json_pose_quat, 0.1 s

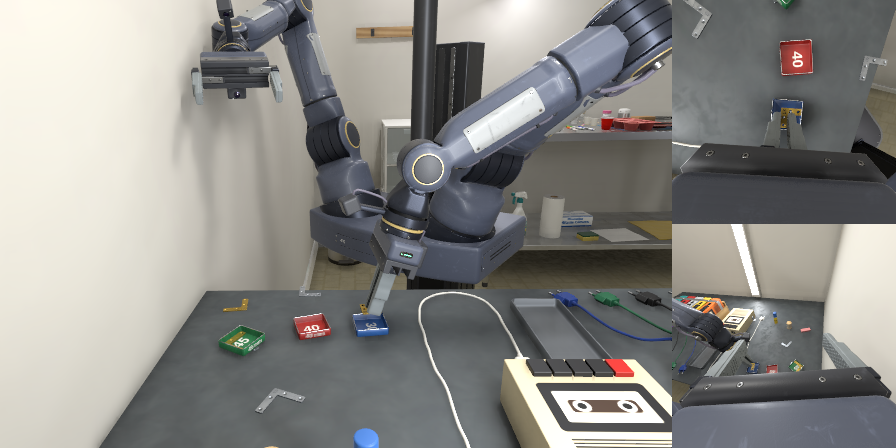R 470 -34 355, 53 75 -39, 82 -57 1, 110. L 423 192 44, 23 -21 -95, -68 -73 0, 9. Camera 928 558 379, -72 -62 -31, -65 76 -3
{"right": {"position": [0.470, -0.034, 0.355], "rotation": [0.251, -0.739, -0.387, -0.491], "gripper": 0.110}, "left": {"position": [0.423, 0.192, 0.044], "rotation": [0.058, 0.918, -0.364, 0.146], "gripper": 0.009}}

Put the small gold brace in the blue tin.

{"right": {"position": [0.471, -0.034, 0.355]}, "left": {"position": [0.423, 0.192, 0.039], "rotation": [0.055, 0.919, -0.364, 0.144], "gripper": 0.000}}
